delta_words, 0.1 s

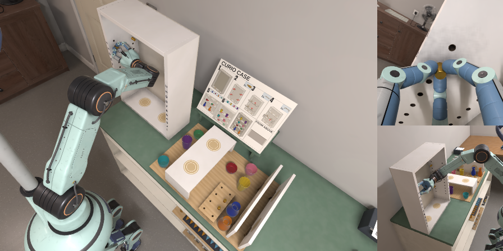R -302 684 922, -68 -1 73, 73 0 68, 8, tips 0 -12 146, 11 5 147, -10 6 146. Base. Camera 1071, 5 82 57, 100 -7 0

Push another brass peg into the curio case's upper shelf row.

R left 3 away 4 open 4t500497500i502501500m498502500 B500500500
